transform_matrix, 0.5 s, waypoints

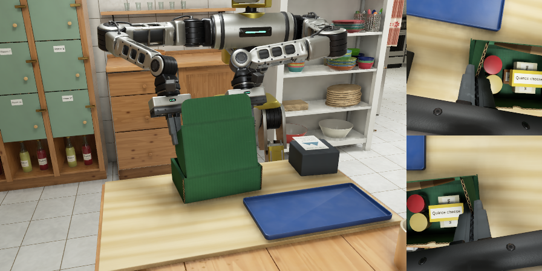R 490 -313 951, 45 11 -89, 30 -95 4, 2. L 451 -99 950, 46 5 -89, 5 -100 -3, 2. Base. Camera 1385 -342 1302, -93 11 -36, 12 99 -3
right matrix: 0.841 0.304 0.448 0.490 0.286 -0.952 0.109 -0.313 0.459 0.036 -0.888 0.951; gripper: 0.002
left matrix: 0.888 0.051 0.456 0.451 0.031 -0.998 0.052 -0.099 0.458 -0.032 -0.888 0.950; gripper: 0.002
base: 0.000 0.000 0.000

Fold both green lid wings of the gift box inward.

right matrix: 0.722 0.135 0.679 0.469 0.080 -0.991 0.111 -0.310 0.687 -0.026 -0.726 0.927; gripper: 0.000
left matrix: 0.707 0.224 0.671 0.432 0.179 -0.974 0.136 -0.111 0.684 0.024 -0.729 0.926; gripper: 0.000
